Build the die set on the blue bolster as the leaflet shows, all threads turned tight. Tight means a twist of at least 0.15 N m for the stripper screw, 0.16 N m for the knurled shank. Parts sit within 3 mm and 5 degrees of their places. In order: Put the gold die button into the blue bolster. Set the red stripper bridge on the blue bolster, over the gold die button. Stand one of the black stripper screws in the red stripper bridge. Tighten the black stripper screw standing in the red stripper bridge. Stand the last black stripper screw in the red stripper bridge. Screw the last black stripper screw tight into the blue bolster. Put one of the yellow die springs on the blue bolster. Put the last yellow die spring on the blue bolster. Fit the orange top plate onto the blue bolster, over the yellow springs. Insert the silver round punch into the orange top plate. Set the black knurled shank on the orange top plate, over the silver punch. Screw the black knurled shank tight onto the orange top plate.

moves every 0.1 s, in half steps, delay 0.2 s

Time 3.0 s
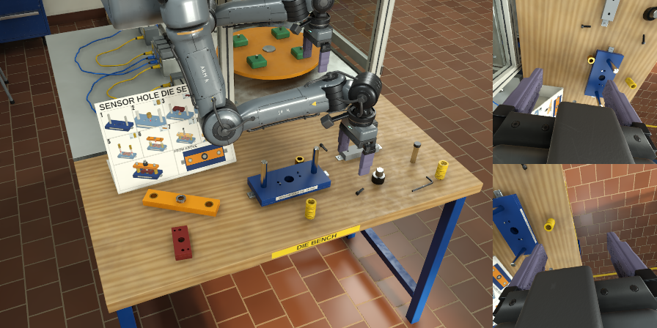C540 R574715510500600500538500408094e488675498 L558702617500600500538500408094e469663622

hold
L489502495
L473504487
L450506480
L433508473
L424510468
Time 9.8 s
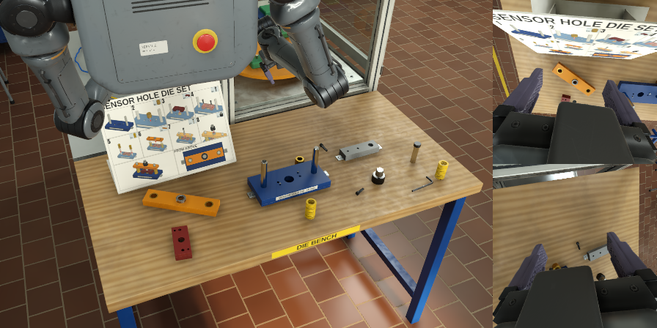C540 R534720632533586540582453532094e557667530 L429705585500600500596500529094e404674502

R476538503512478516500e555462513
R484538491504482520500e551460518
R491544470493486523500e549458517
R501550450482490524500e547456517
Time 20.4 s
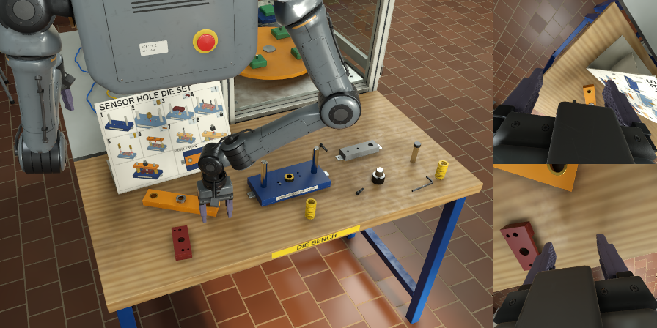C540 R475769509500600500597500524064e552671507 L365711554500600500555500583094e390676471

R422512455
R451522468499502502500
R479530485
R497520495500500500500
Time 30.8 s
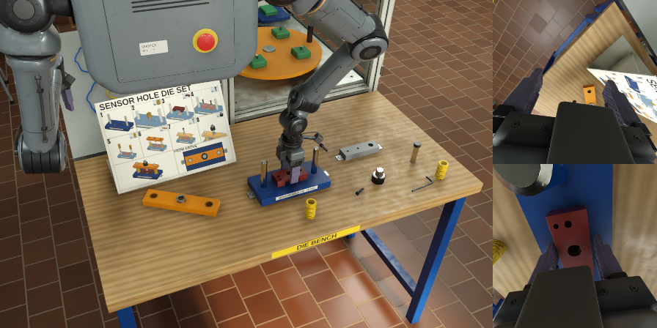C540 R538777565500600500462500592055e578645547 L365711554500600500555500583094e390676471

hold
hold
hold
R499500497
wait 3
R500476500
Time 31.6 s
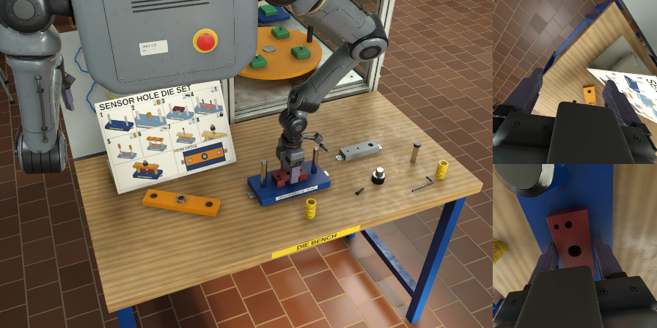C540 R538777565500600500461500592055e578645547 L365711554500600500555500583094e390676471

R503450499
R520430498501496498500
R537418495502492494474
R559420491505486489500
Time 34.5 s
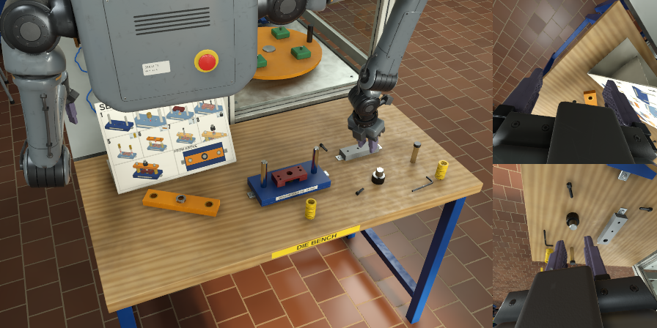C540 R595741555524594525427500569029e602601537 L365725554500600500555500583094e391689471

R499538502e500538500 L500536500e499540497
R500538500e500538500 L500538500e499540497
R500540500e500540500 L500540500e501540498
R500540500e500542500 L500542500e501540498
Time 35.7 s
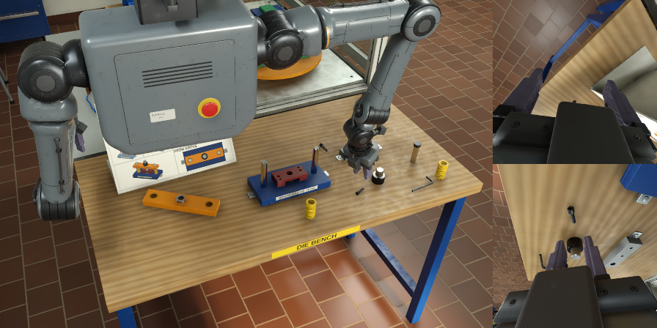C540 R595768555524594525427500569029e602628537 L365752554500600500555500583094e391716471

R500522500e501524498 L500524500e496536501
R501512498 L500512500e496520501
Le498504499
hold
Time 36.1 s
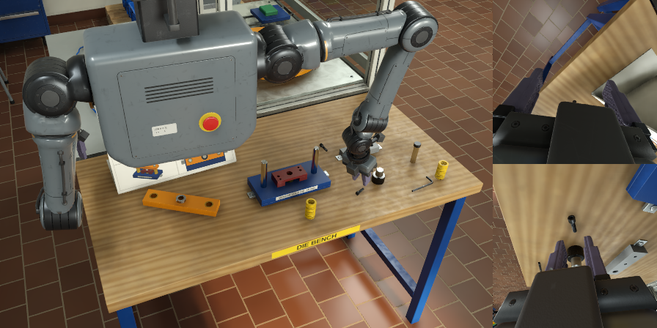C540 R595773555524594525427500569029e602633536 L365757554500600500555500583094e390723471

hold
hold
R500504500 L500500500
R500514500
R500528500
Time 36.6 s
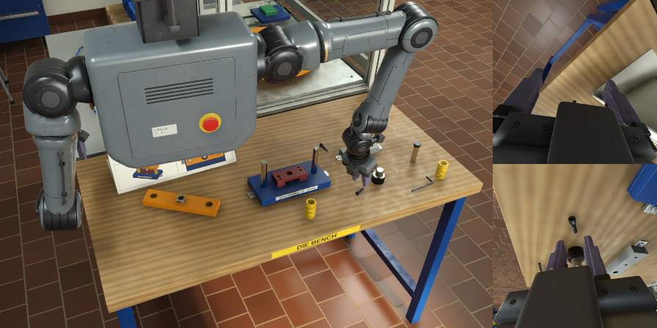C540 R595773555524594525427500569029e602633537 L365757554500600500555500583094e390722471

R500542500502498501500
R498548499
R498540499
R500528500
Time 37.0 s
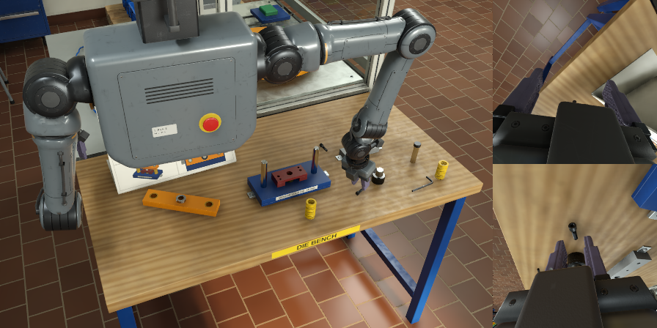C540 R595780555523594526427500568029e602641537 L365757554500600500555500583094e390722471

R500516500
hold
hold
R500500500500500500471
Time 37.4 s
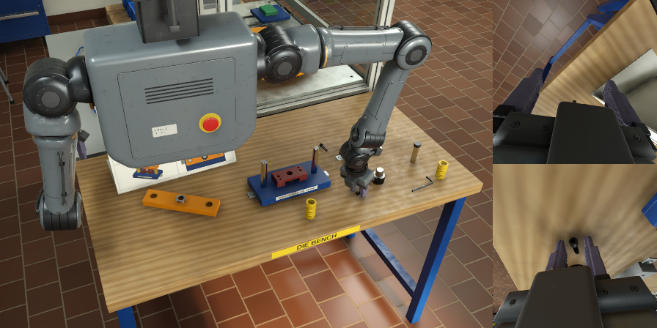C540 R595786555523594526427499568029e602646538 L365757554500600500555500583094e390722471

hold
R500500500
hold
hold
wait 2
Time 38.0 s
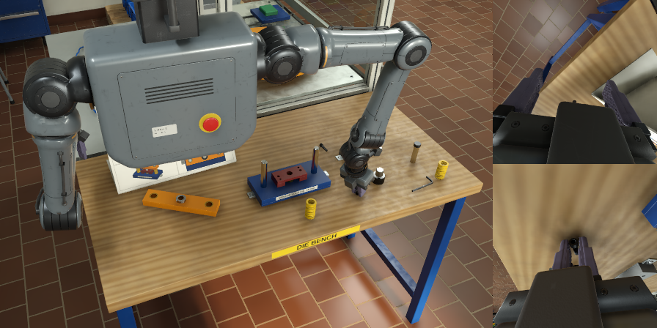C540 R595786555523594526427499568012e602645538 L365757554500600500555500583094e390722471

hold
R498478499497504501500
R496458499494508505500
R494456500488514511500
R488464498484522518500
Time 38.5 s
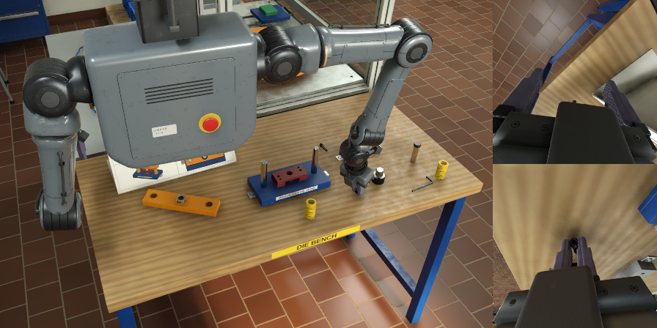C540 R594781555522595523429500570012e602640537 L365757554500600500555500583094e390722471

R482470497483526520500
R478474495483528520500
R474478496485526522500
R471480497487526523500
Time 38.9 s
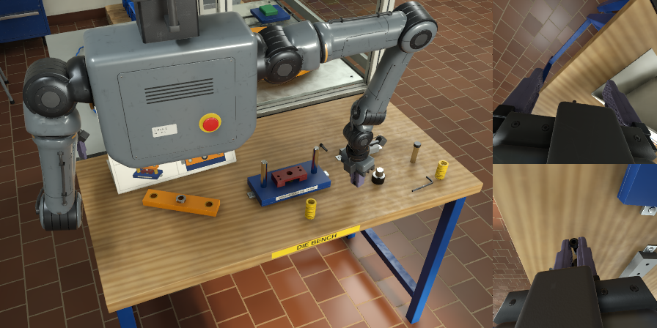C540 R591774554511599508443500582012e602632537 L365757554500600500555500583094e390722471

R470482497487526523500
R468482494488526524500
R466484496490526524500
R466488496490526524500
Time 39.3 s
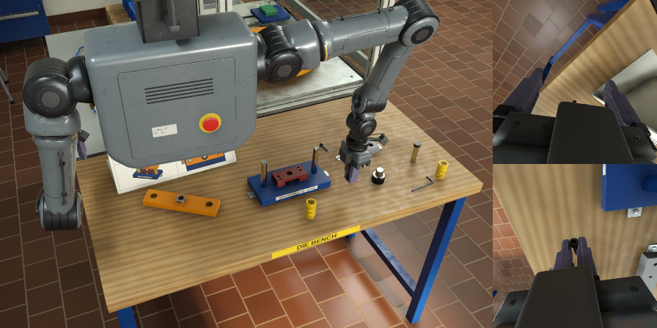C540 R584769553494600498461499592012e602628536 L365757554500600500555500583094e390722471

R464488495492526527500
R464488495494526527500
R464490495496526526500
R463492497496528526500
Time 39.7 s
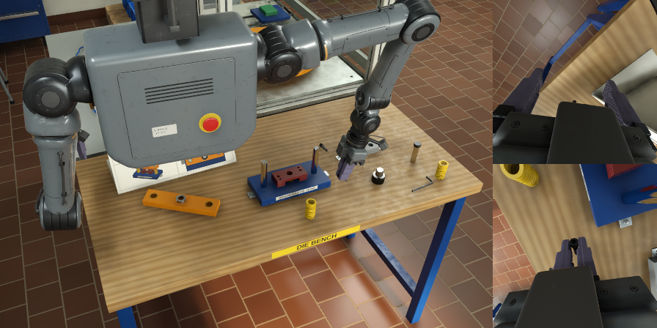C540 R576767552474596495480500598012e602626535 L365757554500600500555500583094e390722471

R463492499498526527500
R463492499500526527500
R465492499501526525500
R463492503502526526500
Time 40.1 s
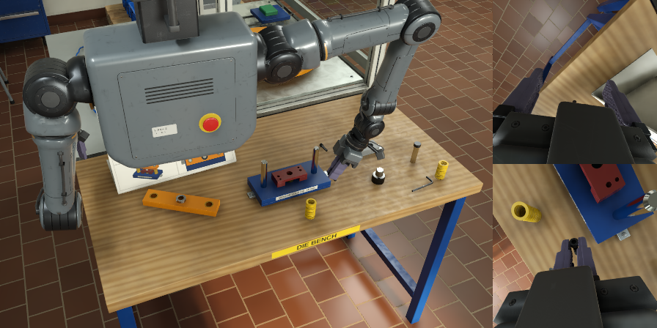C540 R568765552454589501501500600012e602627534 L365757554500600500555500583094e390722471

R462492507504526526500
R464490510504526526500
R467490513504528526500
R468492515507528525500
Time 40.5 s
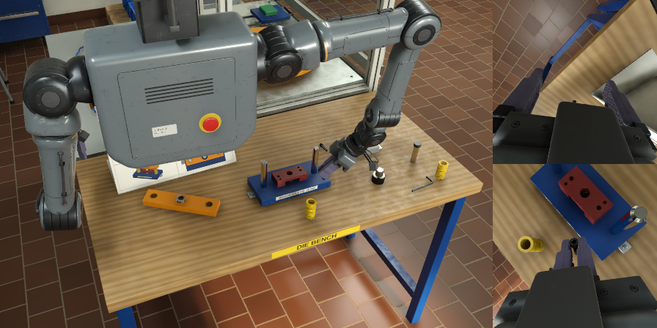C540 R559763553439578514521500598012e603631534 L365757554500600500555500583094e390722471

R471494520509526524500
R471492525511526526500
R475492528513526525500
R478494531514528523500
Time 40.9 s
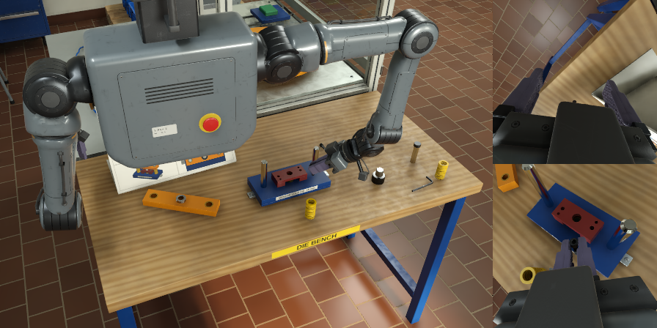C540 R553761558430564531541500591012e603639535 L365757554500600500555500583094e390722471

R480496538514526521500
R481498542512524521500
R486512533508516513500
R492526520505508506500
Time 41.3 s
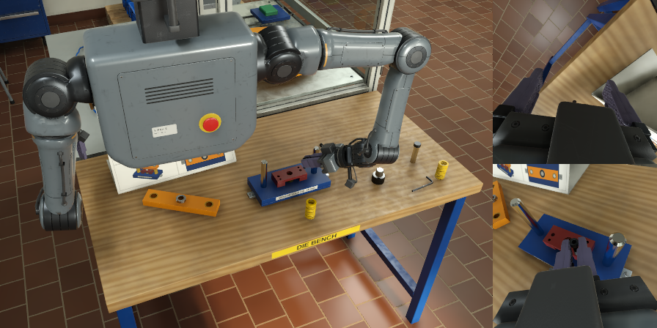C540 R548760566428548551558500581012e601651537 L365757554500600500555500583094e390722471

R496520511
hold
hold
R500500500
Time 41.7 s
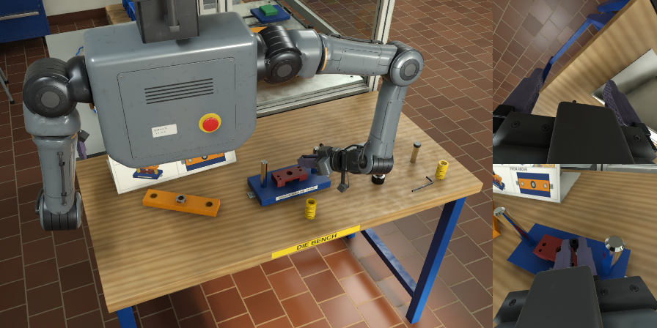C540 R547764569429545554561500579012e599658538 L365757554500600500555500583094e390722471

hold
R500508500503500499500
R500518500503500497500
R500520500
R500516500
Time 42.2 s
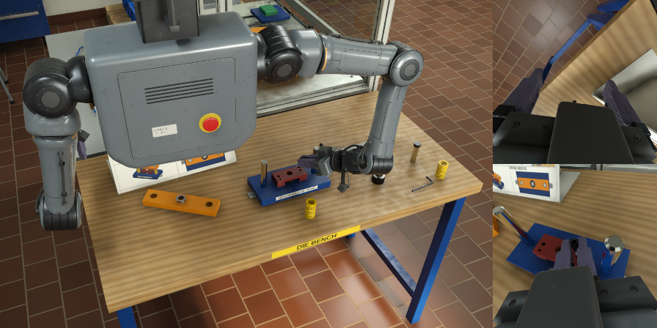C540 R547765569429545555561499579012e599660538 L365757554500600500555500583094e390722471

R500516500
R500516500
R500510500
hold
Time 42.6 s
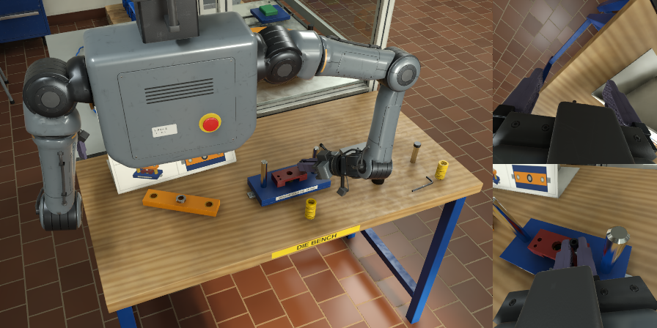C540 R547768569430545555561498579012e598662538 L365757554500600500555500583094e390722471

hold
hold
R500500500500500500508
hold
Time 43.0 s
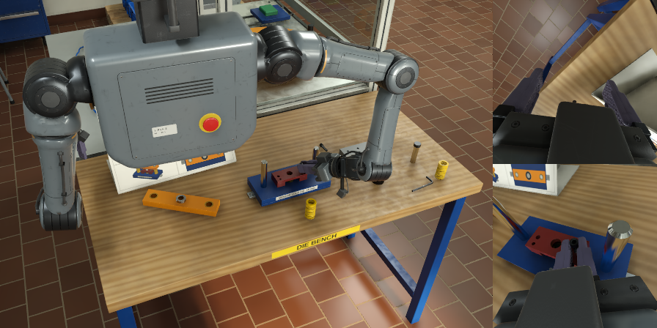C540 R547770569430545555561498579012e598664538 L365757554500600500555500583094e390722471

R500500500495500494500
R500500500490500486500
R502502501484500478500
R504502499480500475500
R503502497479500473500
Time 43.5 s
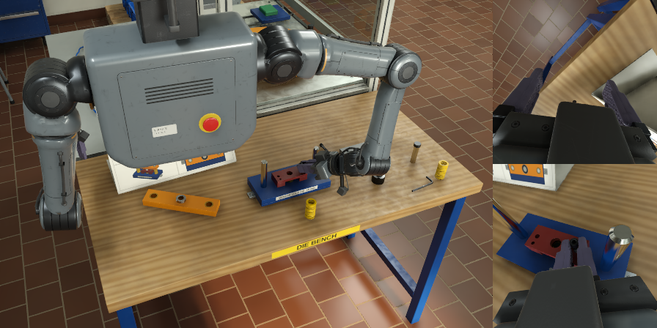C540 R547770569435556552561498579013e600657538 L365757554500600500555500583094e390722471

R503502497477500472508
R503502499475500471500
R503504499475500471500
R503504499478500470500
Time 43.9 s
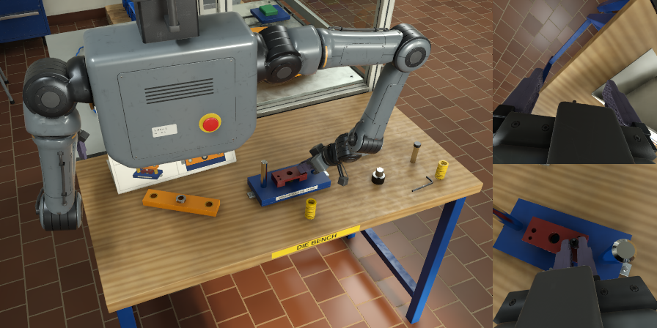C540 R548771568449576540561499579013e602644537 L365757554500600500555500583094e390722471

R503504499478500470500
R503504499477502472500
R503504499477502472500
R503504497475500471500
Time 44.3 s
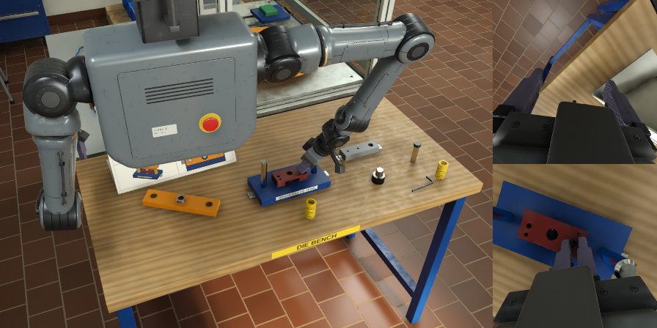C540 R548772568467591526561499579013e602640537 L365757554500600500555500583094e390722471

R501504496475500471500
R501504498477500472500
R501502498479500473500
R501502498484500478500
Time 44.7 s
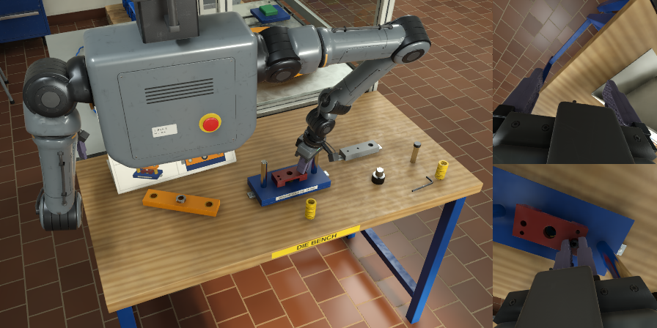C540 R548772567488599509561500579013e601644541 L365757554500600500555500583094e390722471

R500502500490500486500
R500502500494500494500
hold
hold
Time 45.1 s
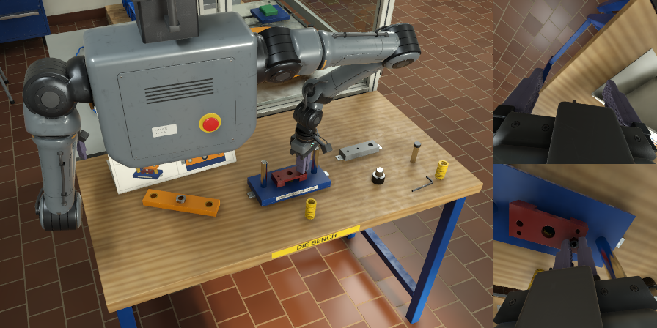C540 R549772567500600500561500579013e598650545 L365757554500600500555500583094e390722471

R500502500500500500510
R500502500500500500506
hold
hold
hold
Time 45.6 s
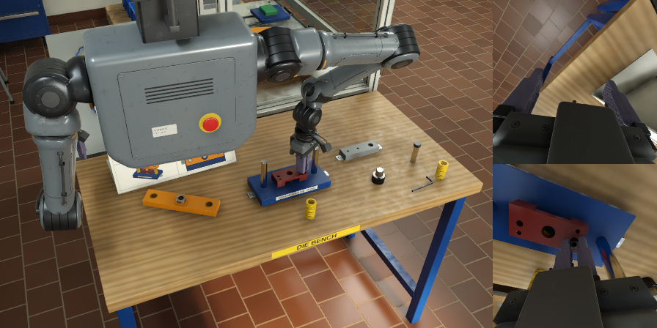C540 R549772567500600500561500579019e598650545 L365757554500600500555500583094e390722471

R495502503
R489504507500492500500
R491502508500456500500
R497500501500416500500
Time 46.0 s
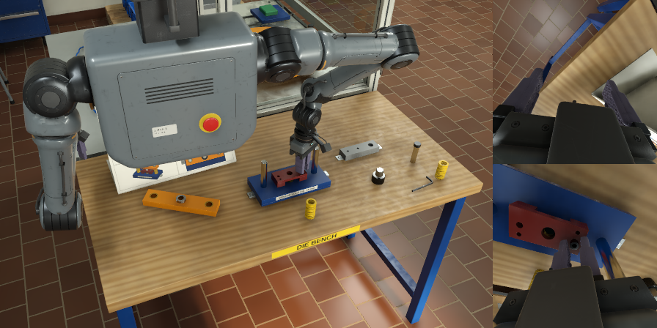C540 R548773568500600500559500581019e598651546 L365757554500600500555500583094e390722471

R501500498500398500500
R501500498500394500500
R500500500500392500500
R500500500500392500500
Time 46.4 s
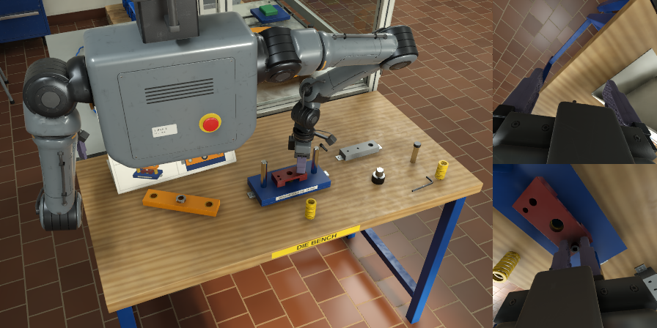C540 R547773568500600500502500600019e598651546 L365757554500600500555500583094e390722471

R500500500500394500500
R500500500500394500500
R500500500500394500500
R500500500500394500500e498496506
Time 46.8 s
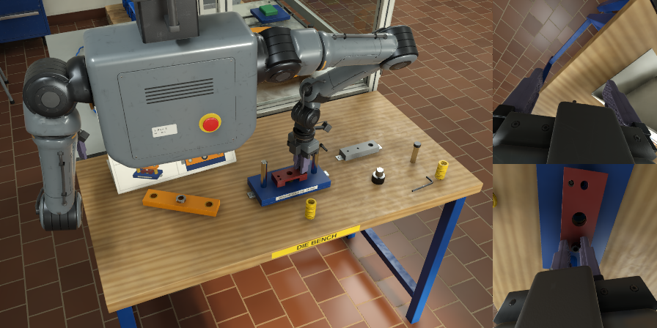C540 R547773568500600500421500562019e598651546 L365757554500600500555500583094e390722471

R500500500500394500500
R499500502500394500500
R499500497500394500500
R500500500500394500500
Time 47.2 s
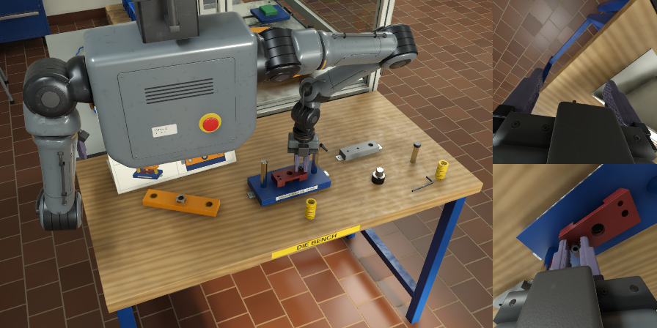C540 R547773568500600500401500485019e598651547 L365757554500600500555500583094e390722471

R500500500500394500500
R500500500500394500500
R500500500500394500500
R500500500500400500500
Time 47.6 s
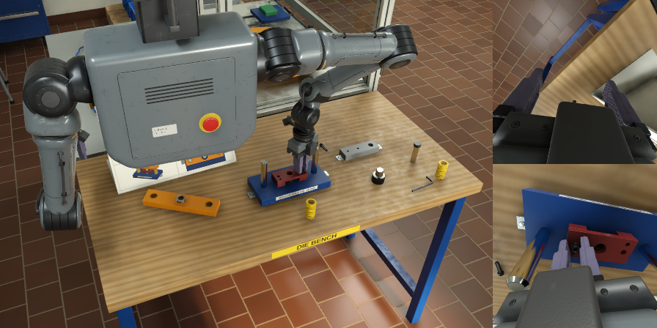C540 R547773568500600500443500418019e598651547 L365757554500600500555500583094e390722471

R500500500500438500500
hold
R500500500500498500500
R500500500500500500500
